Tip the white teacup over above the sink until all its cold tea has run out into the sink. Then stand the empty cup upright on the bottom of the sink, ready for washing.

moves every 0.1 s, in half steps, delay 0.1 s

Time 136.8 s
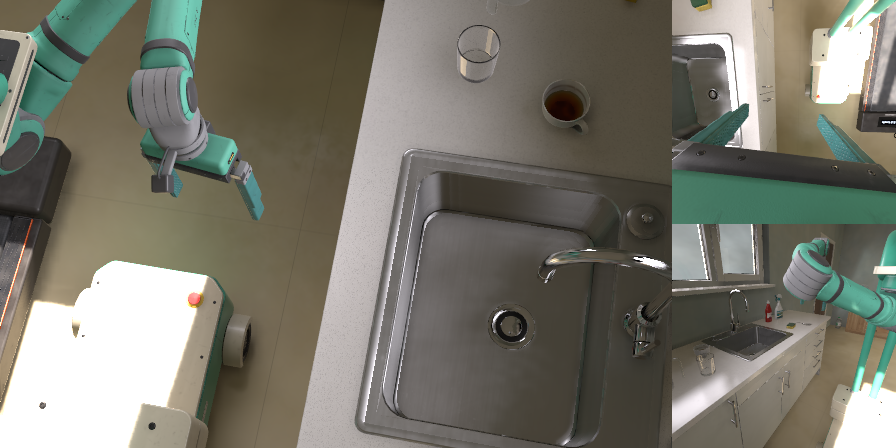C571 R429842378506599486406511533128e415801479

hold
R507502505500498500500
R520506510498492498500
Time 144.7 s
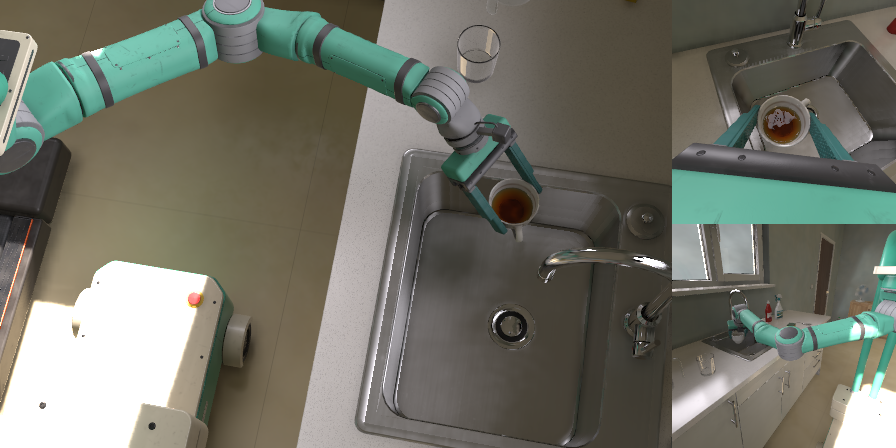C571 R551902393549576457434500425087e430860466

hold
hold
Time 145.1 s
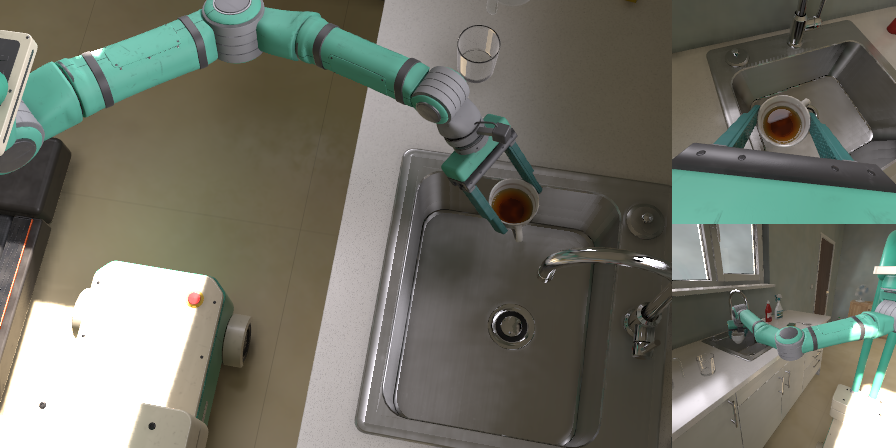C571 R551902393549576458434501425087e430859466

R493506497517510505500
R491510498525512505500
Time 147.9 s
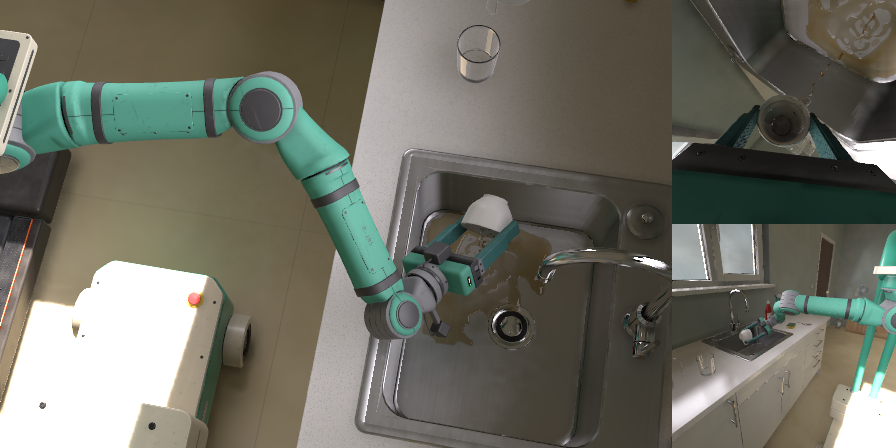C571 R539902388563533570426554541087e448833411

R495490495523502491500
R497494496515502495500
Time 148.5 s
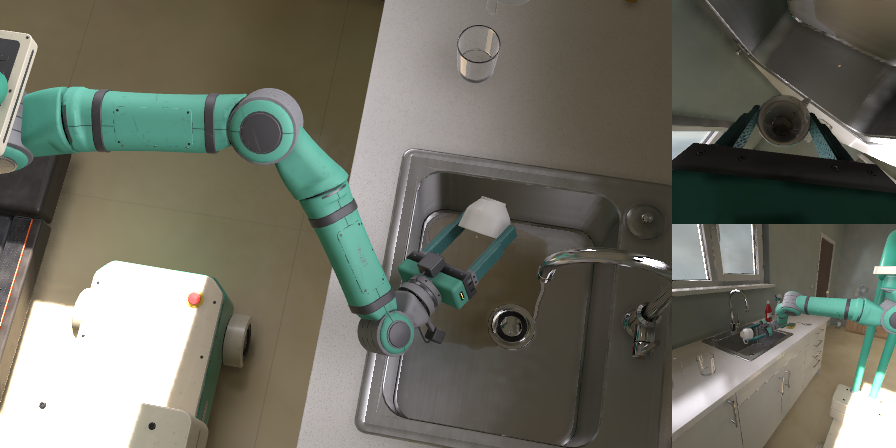C571 R539901388565522573429552548087e448835406

R500510488492496502500
R502518477485494505500
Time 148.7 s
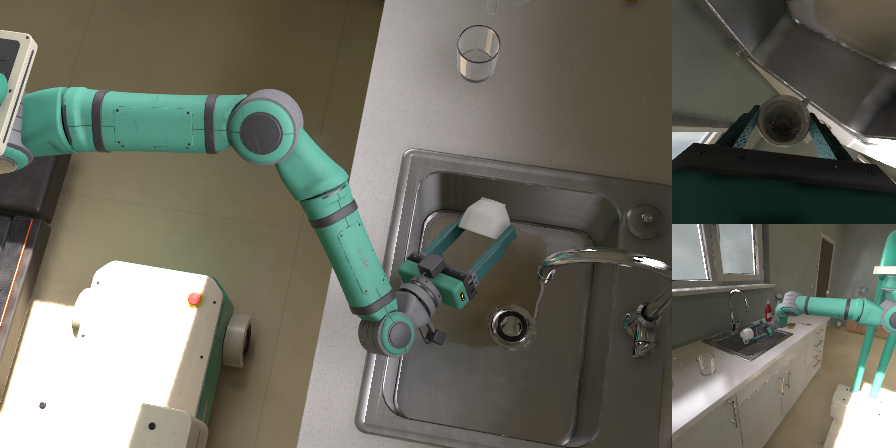C571 R539902386564525573428553545087e448836405

R502526469477492509500
R504530460471490508500
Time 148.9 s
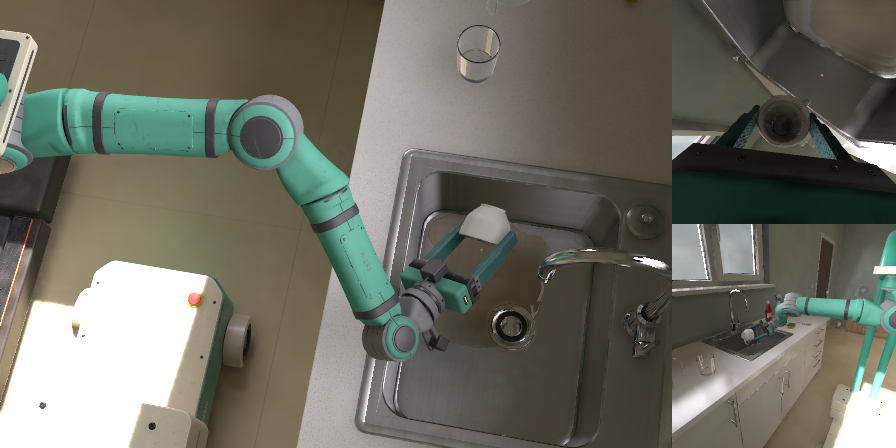C571 R539905383561533573425554539087e448837403

R506534456467490509500
R503534455465490509500
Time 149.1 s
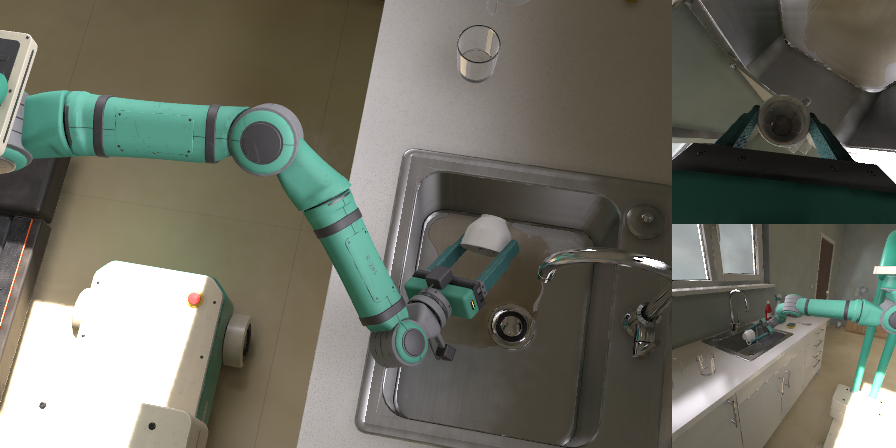C571 R540909378556543571422555529087e448840401

R503532455465488507500
R503530455467488507500
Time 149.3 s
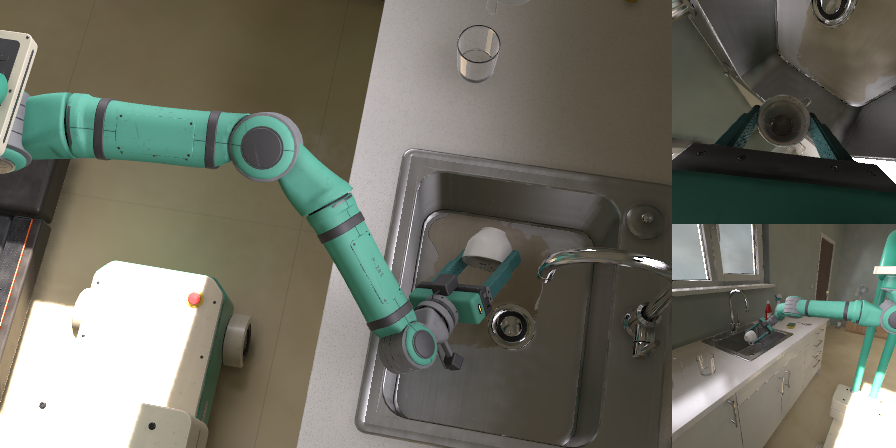C571 R540912374552554567419556517087e448841399

R503530455467490507500
R505528454464490505500
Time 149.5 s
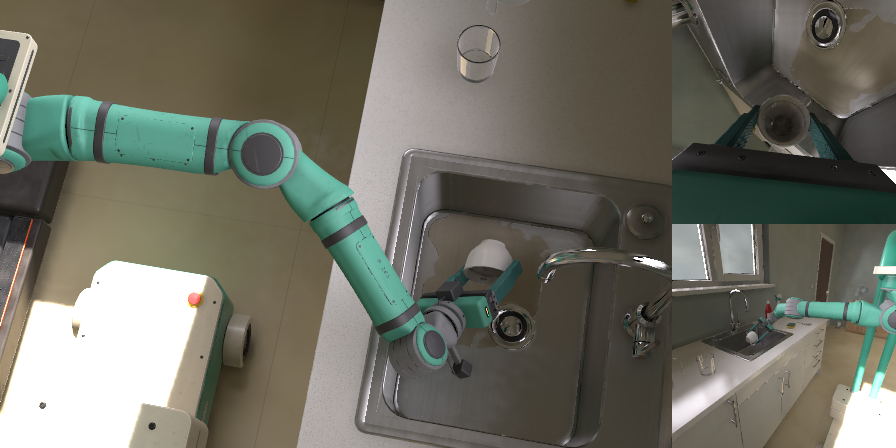C571 R540915368547563561417555507087e447843397

R506528456464488505500
R504526456466488505500
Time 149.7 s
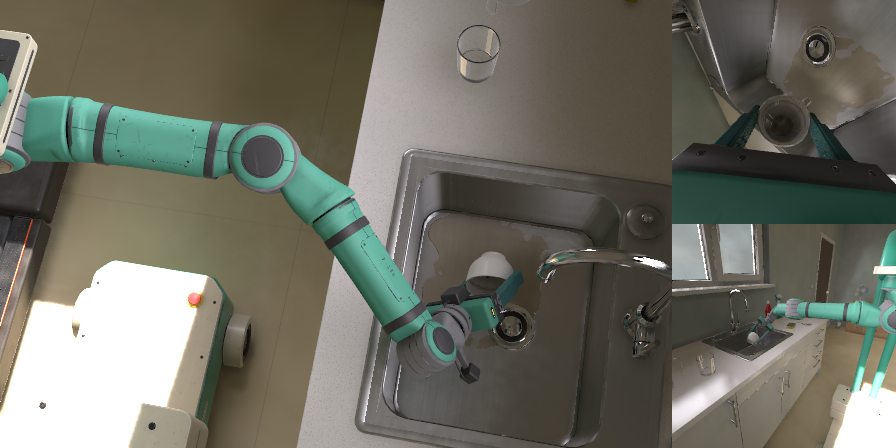C571 R541919364543572554416554495087e447845395

R504524456466490503500
R504522456465490501500
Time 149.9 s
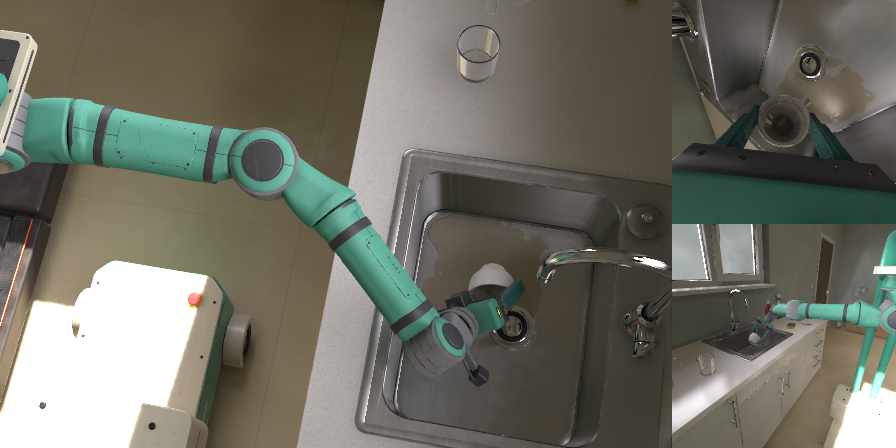C571 R541921359540579546415551485087e447846394

R504522460464488501500
R504520460464488501500
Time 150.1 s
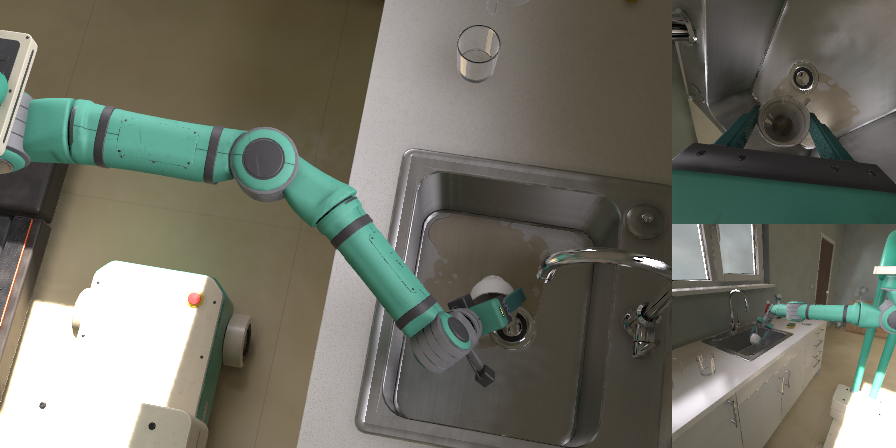C571 R542924354538585537416548475087e447847395

R505520462465488499500
R503518463465488499500
